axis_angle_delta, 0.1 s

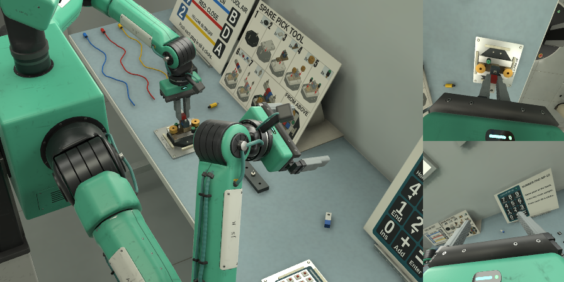R 434 -425 1360, 90 18 -40, 4 -94 -34, 110. L 468 220 962, 0 0 -100, -100 2 0, 14. Base. Camera -122 -1189 2125, 33 69 -64, 89 -45 -2

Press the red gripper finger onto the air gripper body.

right position: 0.0 0.0 0.0
left position: 0.1 0.0 0.1; rotation: 0.49 0.87 0.01 0.1; gripper: 2.4
base: 0.0 0.0 0.0
